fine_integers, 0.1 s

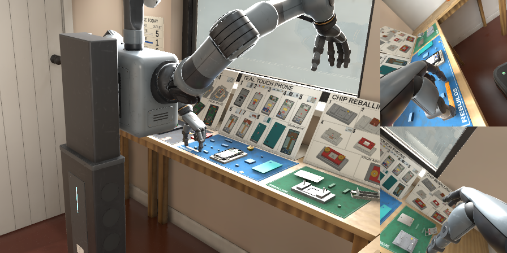R 466 -421 437, 1 0 -100, 100 0 1, 96, tips 17 -13 122, 29 106 123, 6 107 125, -18 107 121. L 422 113 18, 1 0 -100, -18 98 0, 41, tips 17 -7 124, 27 -85 125, 6 -44 75, -13 -40 67. Base. Camera -720 -1128 667, 63 70 -32, 75 -66 3
46635,-42126,43707,22159,22219,86,9600,1686,-1272,12193,2906,10596,12349,560,10700,12461,-1797,10679,12108,42195,11253,1829,-2897,31135,-20,4122,1671,-685,12352,2708,-8545,12470,560,-4369,7514,-1310,-4023,6670,0,0,0

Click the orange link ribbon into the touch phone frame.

46644,-42133,43697,22159,22220,87,9600,1682,-1267,12195,2905,10593,12351,560,10697,12462,-1797,10676,12109,42206,11252,1648,-2897,31131,-20,4080,1688,-725,12354,2737,-8491,12465,560,-4370,7581,-1309,-3997,6726,1,6,-1
